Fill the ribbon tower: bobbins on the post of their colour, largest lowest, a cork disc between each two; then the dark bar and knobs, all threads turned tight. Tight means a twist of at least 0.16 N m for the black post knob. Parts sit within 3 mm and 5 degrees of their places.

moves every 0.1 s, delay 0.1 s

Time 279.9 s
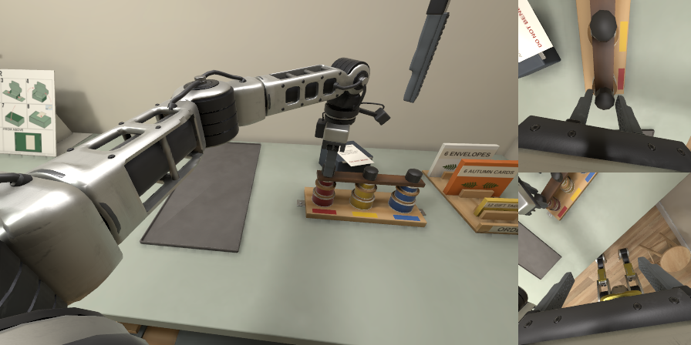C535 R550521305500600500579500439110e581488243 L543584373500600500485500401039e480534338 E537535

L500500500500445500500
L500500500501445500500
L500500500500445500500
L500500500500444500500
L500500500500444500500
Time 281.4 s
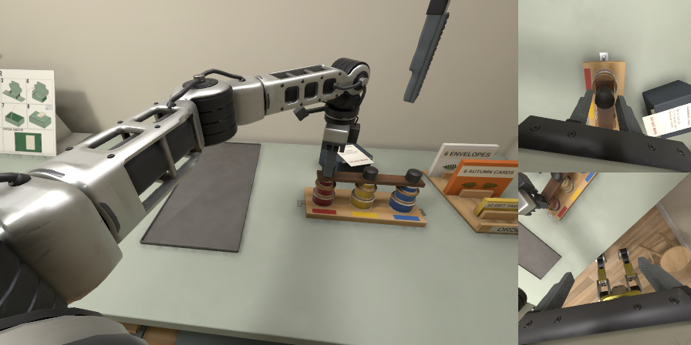C535 R550521305500600500579500439110e581488243 L543584373500600500516500599039e480533338 E537535

L500500500500468500500
L500500500500492500500
L500500500500521500500
L500500500500545500500
L500500500500554500500
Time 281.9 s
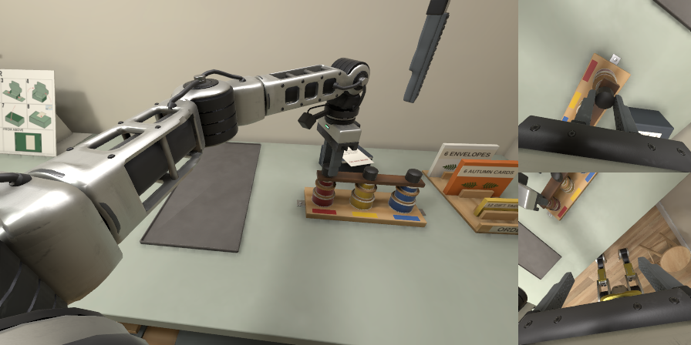C535 R550521305500600500579500439110e581488243 L543584373500600500501500600031e480533338 E537535

L500500500500555500500
L500500500500555500500
L500500500500555500500
L500500500500556500500
L500500500500556500500
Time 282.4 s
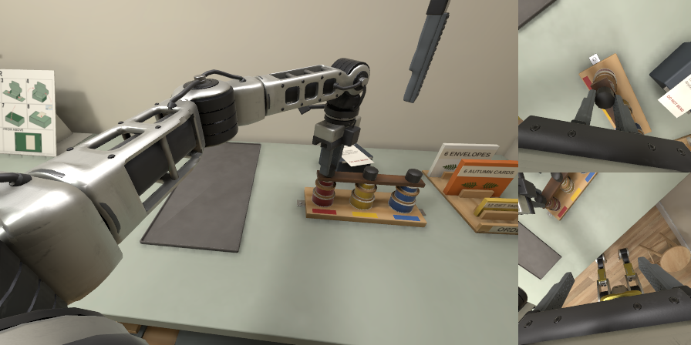C535 R550521305500600500579500439110e581488243 L543584373500600500587500550031e480533338 E537535

L500500500500555500500
L500500500500555500500
L500500500500555500500
L501500500500555500500
L501500500500556500500
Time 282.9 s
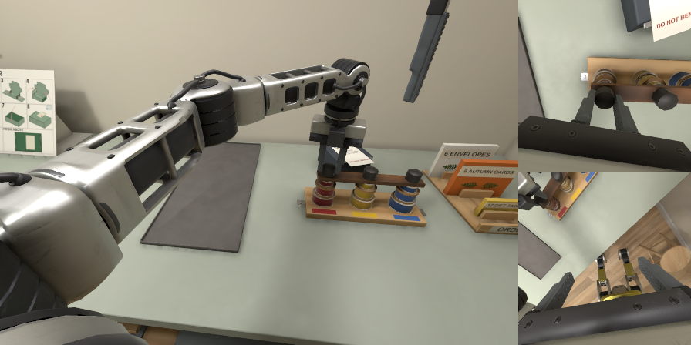C535 R550521305500600500579500439110e581488243 L543584373500600500587500451031e480533338 E537535

L501500500500556500500
L501500500500555500500
L501500500500555500500
L501500500500556500500
L501500500500556500500
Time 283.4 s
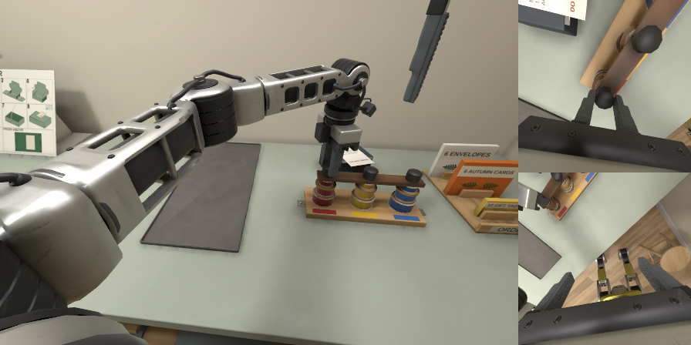C535 R550521305500600500579500439110e581488243 L543584373500600500501500400031e480533338 E537535

L501500500500555500500
L501500499500555500500
L501500499500556500500
L501500499499556500500
L501500499499555500500
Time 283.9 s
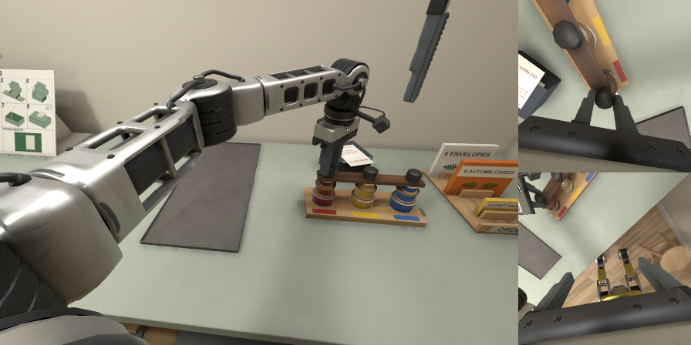C535 R550521305500600500579500439110e581488243 L543584373500600500414500449031e480533338 E537535

L501500499500555500500
L501500499500556500500
L500500499500556500500
L500500499500555500500
L500500499500551500500
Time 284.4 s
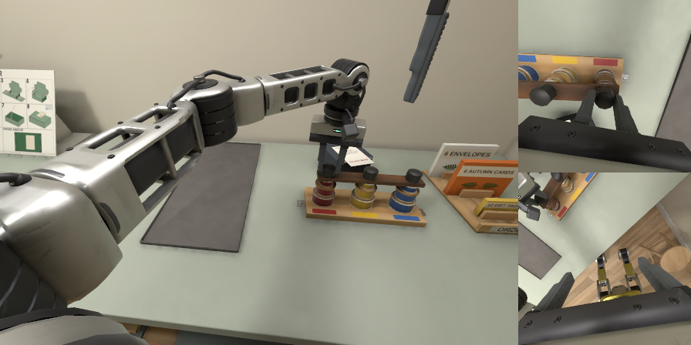C535 R550521305500600500579500439110e581488243 L543584373500600500413500549031e480533338 E537535

L500500499500533500500
hold
hold
hold
L500500499500500501510
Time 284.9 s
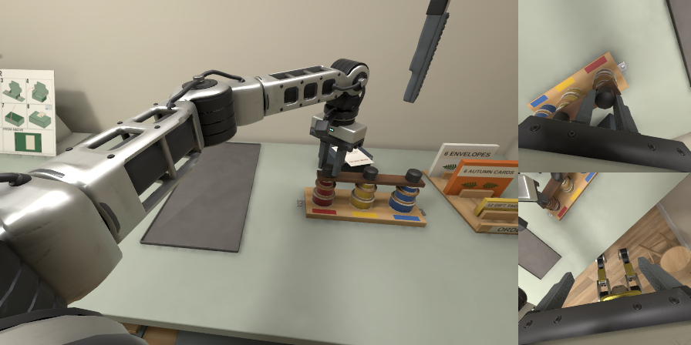C535 R550521305500600500579500439110e581488243 L543585373500600500438500578031e480534338 E537535

L500500499500500501509
hold
hold
L500500501500488500500
L500500500500467500500
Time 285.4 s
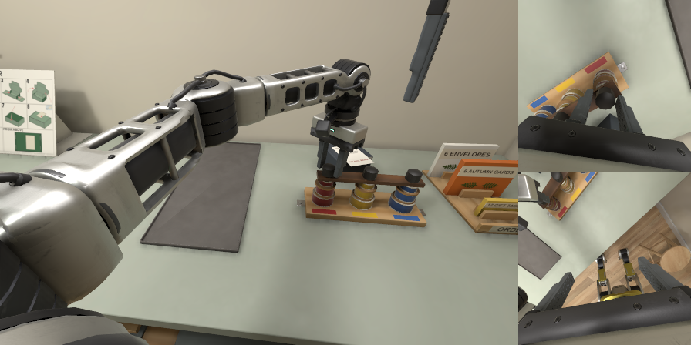C535 R550521305500600500579500439110e581488243 L543585373500600500436500577040e480533338 E537535

L500500500500453500500
L500500500500450500500
L500500500500449500500
L500500500500449500500
L500500500500449500500
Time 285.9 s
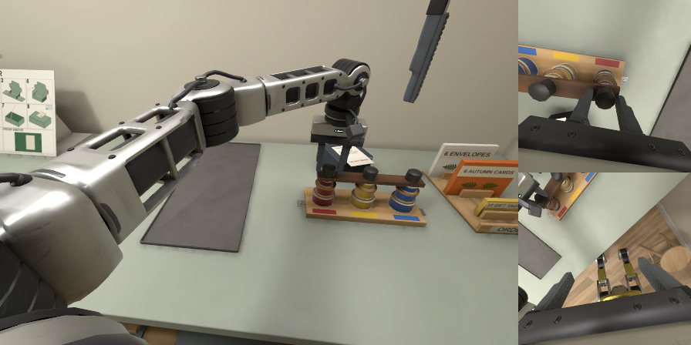C535 R550521305500600500579500439110e581488243 L543584373499600500400499500040e481534338 E537535

L500500500500448500500
L500500500501448500500
L500500500501449500500
L500500500500449500500
L500500500500449499500
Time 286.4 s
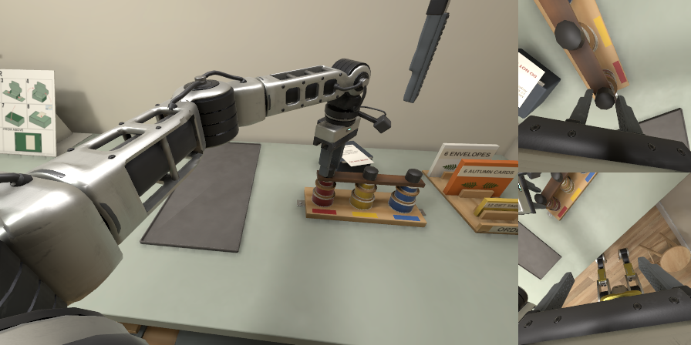C535 R550521305500600500579500439110e581488243 L543584373500600500443500418040e480534338 E537535

L500500500500449500500e497497499
L499500500500448500500
L500500500500448500500
L500501500500449500500
L500500500500449500500
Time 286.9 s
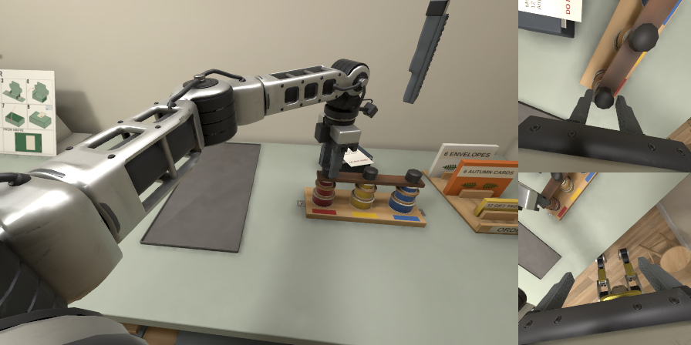C535 R550521305500600500579500439110e581488243 L543585373500600500536500407040e480533338 E537535

L500500500500449500500
L500500500500449500500
L500500500500448500500
L500500500500448500500
L500500500500449500500
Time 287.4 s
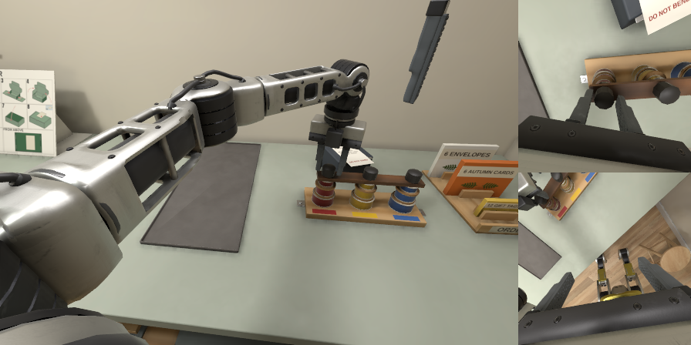C535 R550521305500600500579500439110e581488243 L543585373500600500597500477040e480533338 E537535

L500500500500461500500
L500500500500481500500
hold
hold
L500500500500500500483
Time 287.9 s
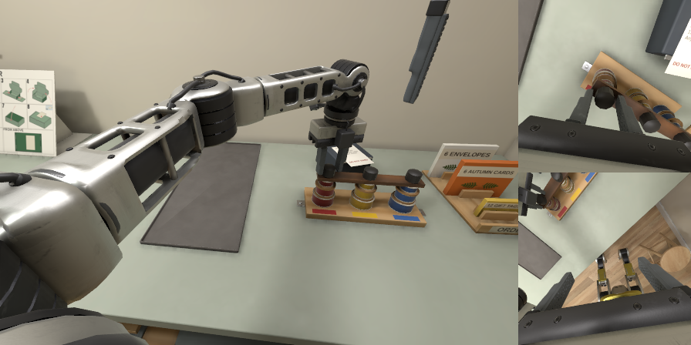C535 R550521305500600500579500439110e581488243 L543585373500600500598500522040e480534338 E537535

hold
hold
hold
L500500500500512500500
L500500500500534500500
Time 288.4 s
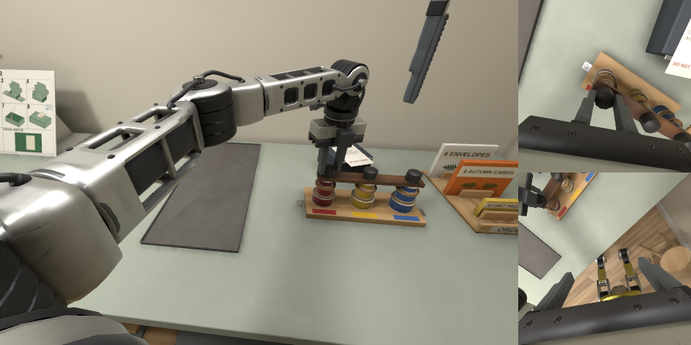C535 R550521305500600500579500439110e581488243 L543585373500600500599500515031e480534338 E537535

L500500500500549500500
L500500500500553500500
L501500500500553500500
L501500500500554500500
L501500500500554500500
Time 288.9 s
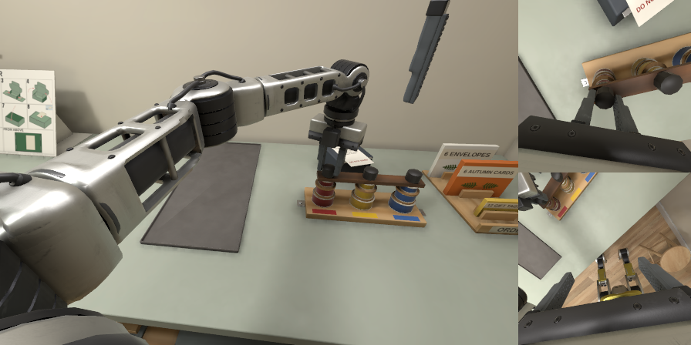C535 R550521305500600500579500439110e582488243 L543585373500600500569500427031e480534338 E537535

L501500500500554500500
L501500500500554500500
L501500500500554500500
L501500500500554500500
L501500500500554500500
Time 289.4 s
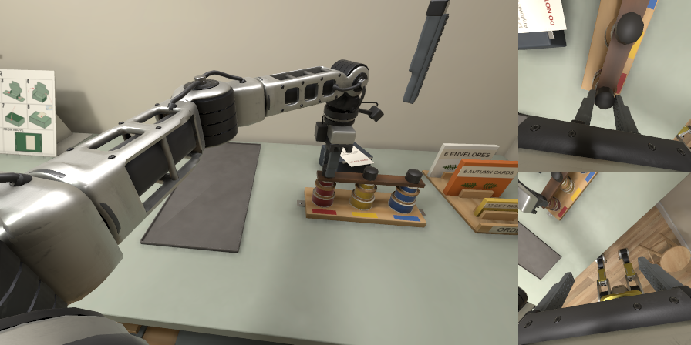C535 R550521305500600500579500439110e582488243 L542585373500600500475500403031e480534338 E537535

L501500500500554500500
L501500499500554499500
L501500499500554500500
L501500499500554500500
L501500499500554500500
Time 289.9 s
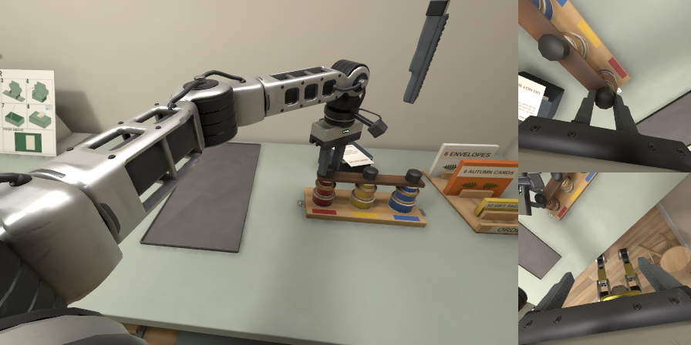C535 R550521305500600500579500439110e582488243 L543585373500600501405500470031e480534338 E537535

L501500499499554500500
L500500500499542500500
L500500500500521500500
L501500500500507500500
hold
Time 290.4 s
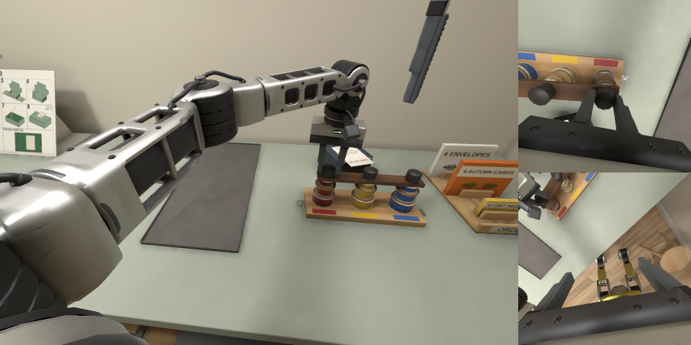C535 R550521305500600500579500439110e582488243 L543585373500600500404500527031e480534338 E537535

hold
L501500500500513500490
L501500500500526500500
L500500500500530500500
L500500500500529500500
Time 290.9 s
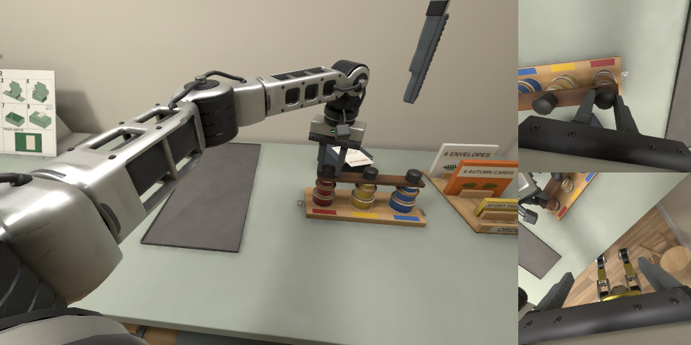C535 R550521305500600500579500439110e582488243 L543585373500600500416500554032e480534338 E537535

L500500499500519500500
hold
hold
L501500500500501500511
hold
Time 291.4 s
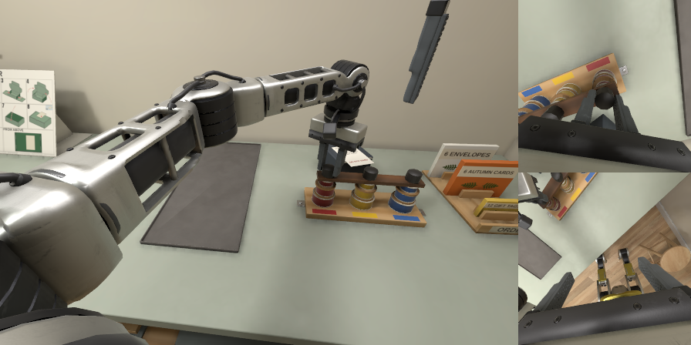C535 R550521305500600500579500439110e582488243 L543585373500600500426500567038e480534338 E537535

hold
hold
L499497500
L499484500
L498471498500500500519
L492466489
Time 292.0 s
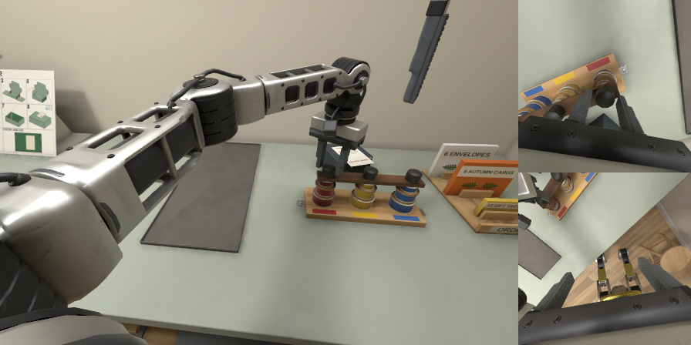C535 R550521305500600500579500439110e581488243 L543580373500600500426500567042e480531338 E537535

L483468479500500500540
L474476469500500500532
L469485463500499500521
L472492467
L480495475e476496501
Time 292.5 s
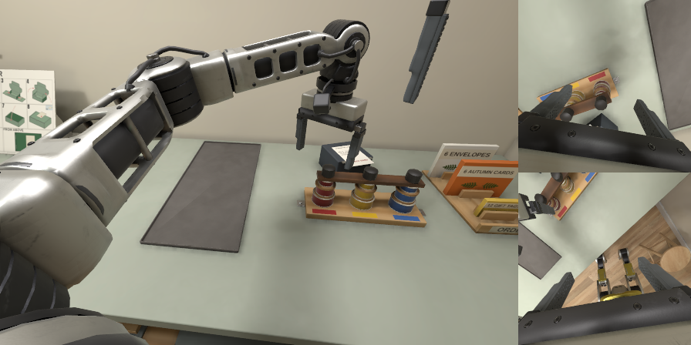C535 R550521305500600500579500439110e582488243 L531567359500600501426500567110e461527341 E537535

L490497486
hold
hold
L500501500
hold
